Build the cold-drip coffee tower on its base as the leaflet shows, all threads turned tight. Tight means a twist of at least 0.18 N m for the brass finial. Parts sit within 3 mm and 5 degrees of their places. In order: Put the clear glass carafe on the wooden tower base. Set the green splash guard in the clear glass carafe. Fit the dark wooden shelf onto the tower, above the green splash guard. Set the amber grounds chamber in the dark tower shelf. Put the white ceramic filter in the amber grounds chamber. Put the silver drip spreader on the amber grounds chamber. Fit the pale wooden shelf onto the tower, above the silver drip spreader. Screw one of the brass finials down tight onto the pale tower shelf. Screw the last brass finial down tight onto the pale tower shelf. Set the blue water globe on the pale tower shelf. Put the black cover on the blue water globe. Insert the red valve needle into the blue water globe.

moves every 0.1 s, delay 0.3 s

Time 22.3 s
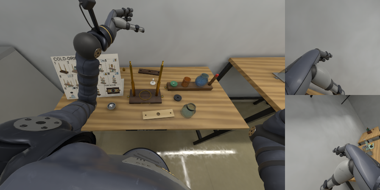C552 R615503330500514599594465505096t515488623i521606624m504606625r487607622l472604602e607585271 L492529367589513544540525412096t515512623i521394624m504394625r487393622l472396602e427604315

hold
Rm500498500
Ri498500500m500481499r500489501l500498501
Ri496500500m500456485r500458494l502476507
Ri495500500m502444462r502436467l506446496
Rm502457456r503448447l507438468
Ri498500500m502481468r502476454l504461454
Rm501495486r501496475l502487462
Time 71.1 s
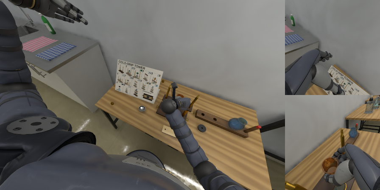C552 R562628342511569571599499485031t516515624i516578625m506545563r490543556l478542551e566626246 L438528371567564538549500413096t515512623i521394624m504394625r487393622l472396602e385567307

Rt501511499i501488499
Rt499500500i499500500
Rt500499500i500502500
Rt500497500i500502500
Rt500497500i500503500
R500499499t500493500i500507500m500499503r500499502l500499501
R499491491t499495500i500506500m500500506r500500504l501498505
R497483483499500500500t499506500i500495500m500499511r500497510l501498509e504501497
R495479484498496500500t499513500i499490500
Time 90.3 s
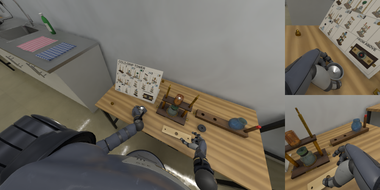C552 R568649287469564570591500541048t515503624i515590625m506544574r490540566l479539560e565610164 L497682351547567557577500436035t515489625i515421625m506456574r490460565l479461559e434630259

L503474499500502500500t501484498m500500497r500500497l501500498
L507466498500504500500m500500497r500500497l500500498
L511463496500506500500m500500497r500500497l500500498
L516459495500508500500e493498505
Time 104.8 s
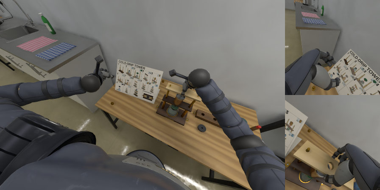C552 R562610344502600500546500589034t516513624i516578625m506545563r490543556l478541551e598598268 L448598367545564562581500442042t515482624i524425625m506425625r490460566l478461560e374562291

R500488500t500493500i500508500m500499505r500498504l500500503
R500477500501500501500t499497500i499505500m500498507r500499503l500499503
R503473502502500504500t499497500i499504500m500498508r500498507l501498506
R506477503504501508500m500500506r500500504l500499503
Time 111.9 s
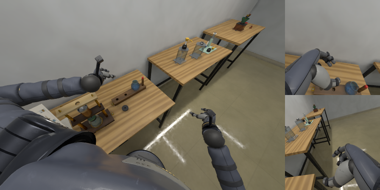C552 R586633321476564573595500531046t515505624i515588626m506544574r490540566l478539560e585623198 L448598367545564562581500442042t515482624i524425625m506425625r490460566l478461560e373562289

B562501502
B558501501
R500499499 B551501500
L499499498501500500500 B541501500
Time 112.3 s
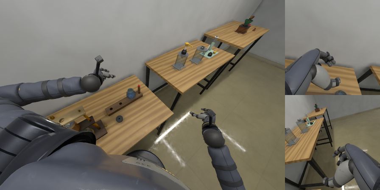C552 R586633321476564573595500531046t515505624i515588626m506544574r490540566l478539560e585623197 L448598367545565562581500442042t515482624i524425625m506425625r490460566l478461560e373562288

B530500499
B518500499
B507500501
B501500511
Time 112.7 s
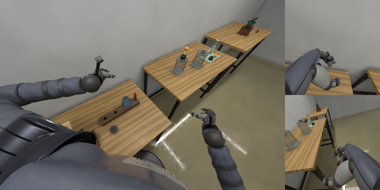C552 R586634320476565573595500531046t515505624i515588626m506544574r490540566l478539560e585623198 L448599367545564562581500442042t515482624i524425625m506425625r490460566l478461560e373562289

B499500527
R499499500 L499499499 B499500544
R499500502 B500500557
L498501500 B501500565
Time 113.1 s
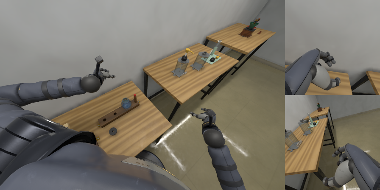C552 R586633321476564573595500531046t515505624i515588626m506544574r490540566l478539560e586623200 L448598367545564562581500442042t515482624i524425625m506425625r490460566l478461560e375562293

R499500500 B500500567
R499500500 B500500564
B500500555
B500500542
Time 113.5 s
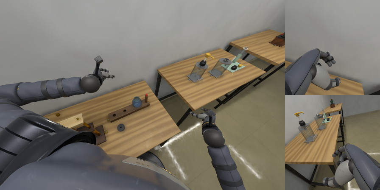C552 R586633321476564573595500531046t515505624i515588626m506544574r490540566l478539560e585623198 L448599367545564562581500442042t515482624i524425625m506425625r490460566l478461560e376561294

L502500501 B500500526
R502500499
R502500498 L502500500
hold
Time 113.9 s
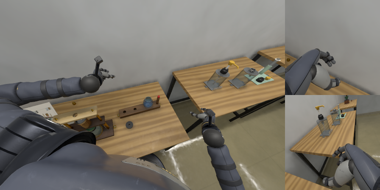C552 R586633321476564573595500531046t515505624i515588626m506544574r490540566l478539560e586623200 L448598367545564562581500442042t515482624i524425625m506425625r490460566l478461560e375560292

hold
hold
hold
L499501500
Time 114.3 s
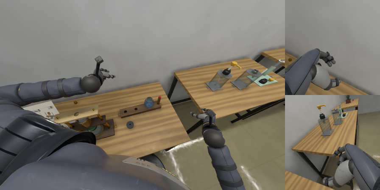C552 R586633321476564573595500531046t515505624i515588626m506544574r490540566l478539560e586623201 L448598367545564562581500442042t515482624i524425625m506425625r490460566l478461560e374562291

L497506502498500501500
L493514505495499503500
L489524509493499504500e501503502
L483532511490499505500e502500503
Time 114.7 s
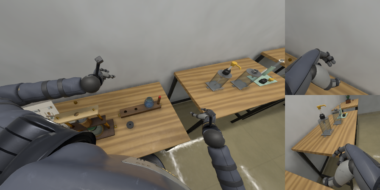C552 R586633321476564573595500531046t515505624i515588626m506544574r490540566l478539560e586623201 L448599367545564562581500442042t515482624i524425625m506425625r490460566l478461560e374561291

L477539512488498506500e501500503
L472546511486497506500e502501504
L466551510484497506500e502503503
L461555508483497507500e503503505
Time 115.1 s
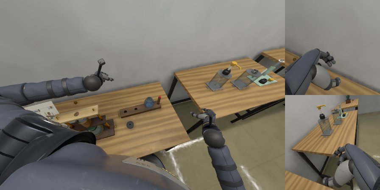C552 R586633321476564573595500531046t515505624i515588626m506544574r490540566l478539560e586623201 L442611371539574554582498443042t515482624i524425625m506425625r490460566l478461560e375562292

L455556505483497507500e503503505
L449554503483497507500e503502505
L444552500483496506500e503502505
L441547498485495506500e504503506
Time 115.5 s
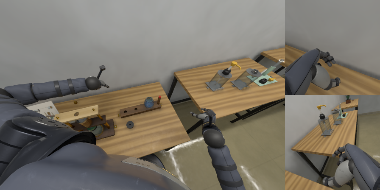C552 R586633321476564573595500531046t515505624i515588626m506544574r490540566l478539560e586623201 L426634374529588536585493448042t515482624i524425625m506425625r490460566l478461560e376563294

L438541496487495506500e504501507
L435533495488495506500e504499508
L435525495490495506500e503500505
L436518494493495506500e503500505
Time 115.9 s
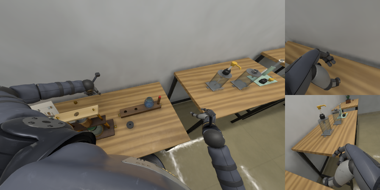C552 R586633321476564573595500531046t515505624i515588626m506544574r490540566l478539560e586623201 L398659373519597513589489456042t515482624i524425625m506425625r490460566l478461560e378565297

L439511494495496507500e503499506
L443504496496496507500e503499505
L449500497497496506500e503499505
L455497498499497505500e502499504
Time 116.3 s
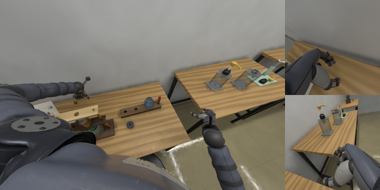C552 R586633321476564573595500531046t515505624i515588626m506544574r490540566l478539560e586623201 L373667370511599503593491463042t515482624i524425625m506425625r490460566l478461560e379565298

L463494499500498505500e501499502
L472494498500499504500e500500502
L483496499500499502500e501498502
L492498500e501499502
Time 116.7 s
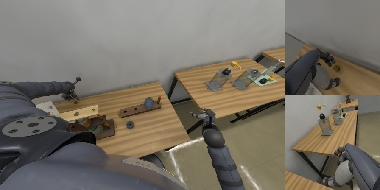C552 R586633321476564573595500531046t515505624i515588626m506544574r490540566l478539560e586623200 L351667369503600500595497468042t515482624i524424625m506425625r490460566l478461560e380564300

L498499501500500501500e500502500
Le500501500
L500500499
hold
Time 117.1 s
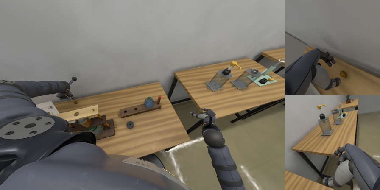C552 R586633321476564573595500531046t515505624i515588626m506544574r490540566l478539560e586623201 L345665369500600500595500469042t515482624i524424625m506425625r490460566l478461560e380564301

L500505499
L501516499
L501524499
L501526500
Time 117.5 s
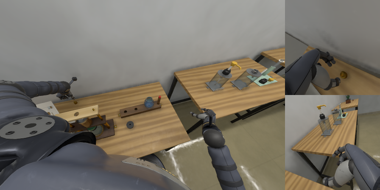C552 R586633321476564573595500531046t515505624i515588626m506544574r490540566l478539560e586623201 L345665369500600500595500469042t515482624i524424625m506425625r490460566l478461560e380563301

L501524500t500495500i500505500m500505500
L501522499
L500517499t500495500i500505500m500505500
L500512500t500496500i500505500m500505500
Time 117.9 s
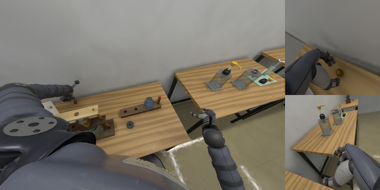C552 R586633321476564573595500531046t515505624i515588626m506544574r490540566l478539560e586623201 L345675368500600500595500469042t515482624i524425625m506425625r490460566l478461560e384570304

L500507500t500496500i500505500m500505500
Lt500496500i500505500m500505500
Lt500495500i500505500m500505500
Lt500495500i500505500m500505500
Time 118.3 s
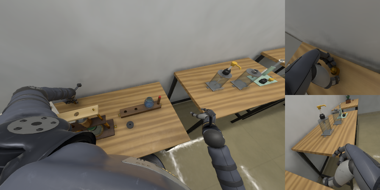C552 R586633321476564573595500531046t515505624i515588626m506544574r490540566l478539560e586623201 L345682368500600500595500469029t515476625i524431625m506432625r490460566l478461560e388576306

Lt500495500i500505500m500503500
Lt500498499i500501499
Lt500493498i499502499m500504498r500500499l501500499
Lt501487496i499505498m500506497r500500497l501500497
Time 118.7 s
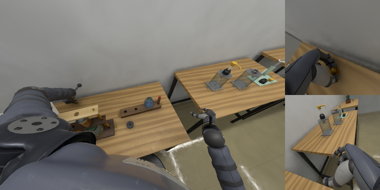C552 R586633321476564573595500531046t515505624i515588626m506544574r490540566l478539560e586623201 L345682368500600500595500469021t515472625i524437626m506436626r490460566l478461560e388577307

L500500500t501484495i499507498m500508496
L502494500t501485496r500500497
L505483501500501500500r500500497l501500497
L511474501500502500500m499508497
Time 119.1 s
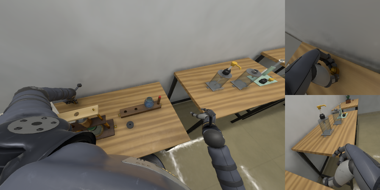C552 R586633321476564573595500531046t515505624i515588626m506544574r490540566l478539560e586623201 L345682368500600500595500469019t516471624i524437625m507437625r490460564l479461558e388577306

L518472501500504500500r500500497
L526472501500507499500r500499497l500500498
L531472502500508499500
L535471503500509500500
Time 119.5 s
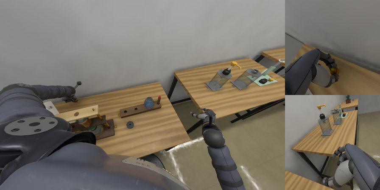C552 R586633321476564573595500531046t515505624i515588626m506544574r490540566l478539560e586623201 L349675369500600500594500466018t516471624i524438625m506437625r490460561l479461555e384571305

L540469503500510500500r500499498l500499498
L543469503500511500500
L544469503500511499500
L544470503499511499500r499499499l500499499
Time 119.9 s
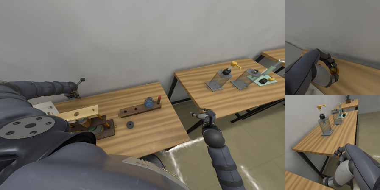C552 R586633321476564573595500531046t515505624i515588626m506544574r490540566l478539560e586623201 L362662370500600500589500455018t516471624i524438625m506437625r490460558l479461553e378561299

L544470503499511500500
L544471503500511500500
L544471503500511500500t500486496r500498499l500499500
L545471503500511499500
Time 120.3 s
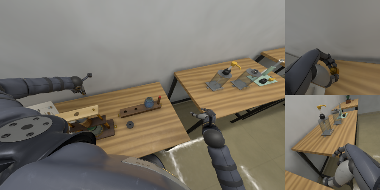C552 R586633321476564573595500531046t515505624i515588626m506544574r490540566l478539560e586623201 L381649371500600500581500441018t516471624i524438625m506437625r490459557l478459551e375555295

L545471504500511499500
L545471504500512500500
L545471503499512500500
L544471503499511500500
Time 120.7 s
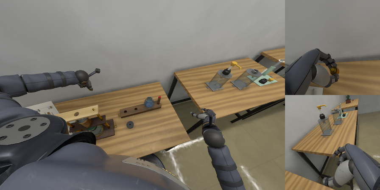C552 R586633321476564573595500531046t515505624i515588626m506544574r490540566l478539560e586623201 L400636372500600500570500428018t515471624i524438625m506437625r490457556l478458551e375554294

L544471503500511500500e508500515
L545471503500511499500e510498517
L545470504500511499500
L545471503500511500500
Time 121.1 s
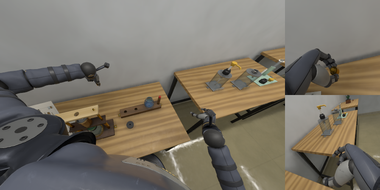C552 R586633321476564573595500531046t515505624i515588626m506544574r490540566l478539560e586623201 L420624374500600500557500418018t515471624i524438625m506437625r490457556l478458551e377554298

L544471503500511500500
L544471503500511500500
L543472503500511500500
L540474503500510500500
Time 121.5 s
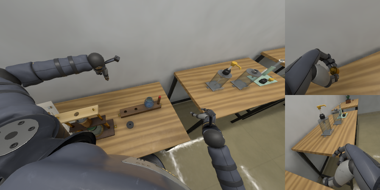C552 R586633321476564573595500531046t515505624i515588626m506544574r490540566l478539560e586623201 L439611375500600500542500409018t515471624i524438625m506437625r490457556l478458551e382554306

L532479502500508500500
L523484502500506499500
L514490501500504499500
L507495500500502500500
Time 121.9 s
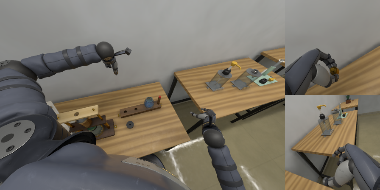C552 R586633321476564573595500531046t515505624i515588626m506544574r490540566l478539560e586623201 L457599377500600500528500404018t515471624i524438625m506437625r490457556l478458551e390554316

L502498500500501500500
hold
hold
L500500500
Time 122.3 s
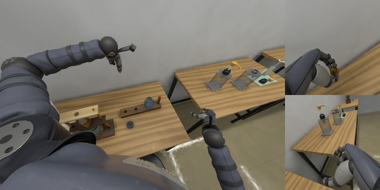C552 R586633321476564573595500531046t515505624i515588626m506544574r490540566l478539560e586623201 L462596377500600500523500403018t515471624i524438625m506437625r490457556l478458551e394554319

B499500502
B496500509
B491500521
L498499498 B486500533
R498498499 B482499544
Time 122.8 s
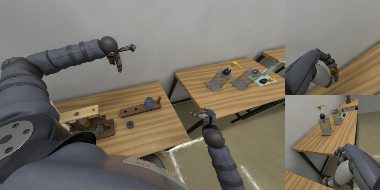C552 R586633321476564573595500531046t515505624i515588626m506544574r490540566l478539560e586623200 L462596377500600500523500403018t515471624i524438625m506437625r490457556l478458551e394554320

B478499553
R499500500 L498499499 B474499560
B471498566
R499499499 B469498573
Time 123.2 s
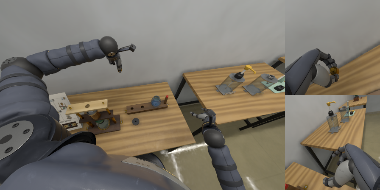C552 R586633321476564573595500531046t515505624i515588626m506544574r490540566l478539560e586623200 L462596377500600500523500403018t515471624i524438625m506437625r490457556l478458551e396554322

B468498576
B467497578
B467497579
B468497576
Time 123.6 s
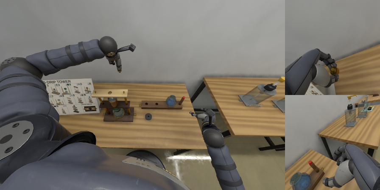C552 R586633321476564573595500531046t515505624i515588626m506544574r490540566l478539560e586623200 L462596377500600500523500403018t515471624i524438625m506437625r490457556l478458551e397554323

B469498571
B471498566
B473498561
B477498554
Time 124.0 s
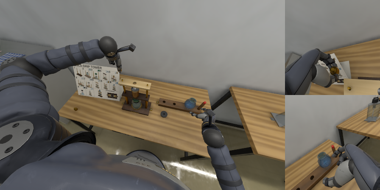C552 R586633321476564573595500531046t515505624i515588626m506544574r490540566l478539560e586623200 L462596377500600500523500403018t515471624i524438625m506437625r490457556l478458551e397554323

R501501500 B481499544
R502501500 L502500501 B486499533
B490499523
B495499512
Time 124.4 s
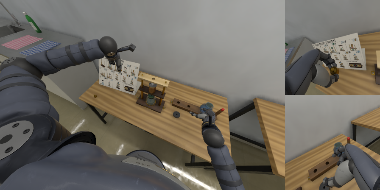C552 R586633321476564573595500531046t515505624i515588626m506544574r490540566l478539560e586623201 L462596377500600500523500403018t515471624i524438625m506437625r490457556l478458551e396554322

R501500500 L502500501
hold
R501501500
hold
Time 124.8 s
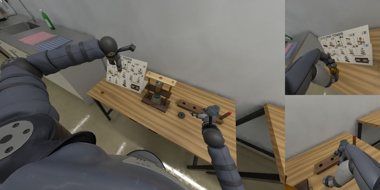C552 R586633321476564573595500531046t515505624i515588626m506544574r490540566l478539560e586623201 L462596377500600500523500403018t515471624i524438625m506437625r490457556l478458551e394554319

hold
hold
hold
L503500500 B500500500
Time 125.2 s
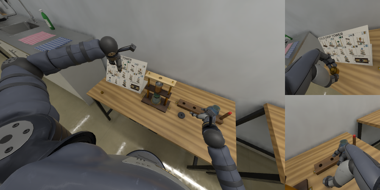C552 R586633321476564573595500531046t515505624i515588626m506544574r490540566l478539560e586623200 L462596377500600500523500403018t515471624i524438625m506437625r490457556l478458551e394554319

L515500501500503500500
L530501503500506500500
L543501504500508500500
L551502505500509500500
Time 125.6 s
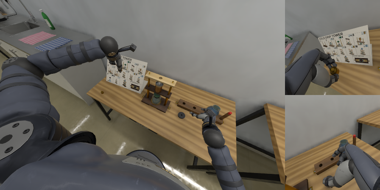C552 R586633321476564573595500531046t515505624i515588626m506544574r490540566l478539560e586623200 L463596377500600500522500403018t515471624i524438625m506437625r490457556l478458551e394554320

L555503505500510500500
L555503504501510500500e541501521
L554504504501510500500e540500518
L550504505501510500500e540501515
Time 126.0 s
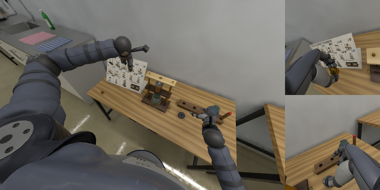C552 R586633321476564573595500531046t515505624i515588626m506544574r490540566l478539560e586623200 L482596379500600500510500400018t515471624i524438625m506437625r490457556l478458551e405556328

L543506504500508500500
L533507503500506500500
L521508501500504499500
L510506500501502499500
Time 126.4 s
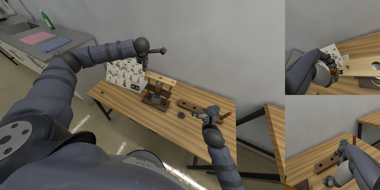C552 R586633321476564573595500531046t515505624i515588626m506544574r490540566l478539560e586623201 L505598382499600500495500400018t515471624i524438625m506437625r490457556l478458551e423556336

L503503500
hold
hold
L499502500
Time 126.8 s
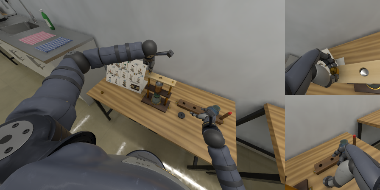C552 R586633321476564573595500531046t515505624i515588626m506544574r490540566l478539560e586623201 L513601382500600501490500400018t515471624i524438625m506437625r490457556l478458551e431558338

L498504499501500499500
L498506499
L499507499
L500506500
L500506500
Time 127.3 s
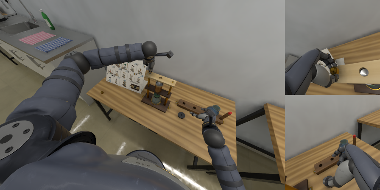C552 R586633321476564573595500531046t515505624i515588626m506544574r490540566l478539560e586623201 L513602382500600501490501401018t515471624i524438625m506437625r490457556l478458551e431559338

L500506500
hold
hold
L499500500
